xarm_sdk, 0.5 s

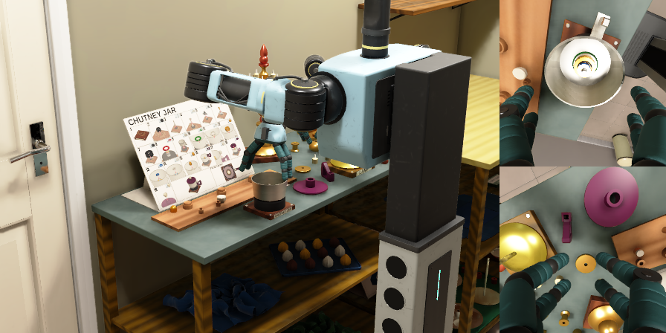R 451 -281 130, 0 0 -100, 38 92 0, 30, tips 18 -23 131, 19 23 131, -19 23 131, -19 -23 132. L 374 23 128, -3 21 -98, -95 -30 -4, 112, tips 19 63 131, 19 -65 131, -19 -65 131, -19 65 131. Base. Camera -919 1446 887, 64 -67 -36, -73 -69 -1
right.set_servo_cartesian([451.5, -280.5, 129.8, 179.8, -0.1, 157.6])
right.set_gripper_position(228)
right.move_thumb(18.2, -23.2, 131.4)
right.move_index(18.6, 22.9, 131.5)
right.move_middle(-18.6, 22.9, 131.1)
right.move_ring(-18.6, -22.9, 131.5)
left.set_servo_cartesian([373.6, 22.7, 128.5, -177.8, 11.9, -72.2])
left.set_gripper_position(850)
left.move_thumb(18.7, 63.2, 131.4)
left.move_index(18.6, -64.6, 131.3)
left.move_middle(-18.6, -64.8, 131.5)
left.move_ring(-18.6, 64.9, 131.2)
base.move(0.0, 0.0, 0.0)

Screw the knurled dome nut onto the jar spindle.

right.set_servo_cartesian([451.5, -280.5, 129.7, 179.8, -0.1, 157.6])
right.move_thumb(18.2, -23.3, 131.4)
right.move_index(18.6, 23.0, 131.4)
right.move_middle(-18.6, 23.0, 131.0)
left.set_servo_cartesian([379.4, 30.4, 129.3, -178.2, 12.7, -65.1])
left.set_gripper_position(668)
left.move_thumb(18.7, 50.7, 131.3)
left.move_index(18.6, -51.1, 131.3)
left.move_middle(-18.6, -52.2, 131.5)
left.move_ring(-18.6, 51.2, 131.2)
